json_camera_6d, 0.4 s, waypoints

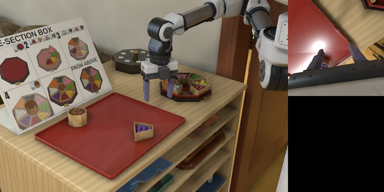R 47 -2 1193, -2 89 46, 93 -15 33, 72. Base. Camera 630, 1 -89 -46
{"arm": {"position": [0.047, -0.002, 1.193], "rotation": [-0.363, -0.437, 0.823, 0.932, -0.153, 0.330], "gripper": 0.072}, "base": [0.000, 0.000, 0.000]}

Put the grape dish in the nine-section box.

{"arm": {"position": [-0.002, 0.068, 1.096], "rotation": [-0.073, -0.461, 0.885, 0.997, -0.014, 0.075], "gripper": 0.072}, "base": [0.000, 0.000, 0.000]}
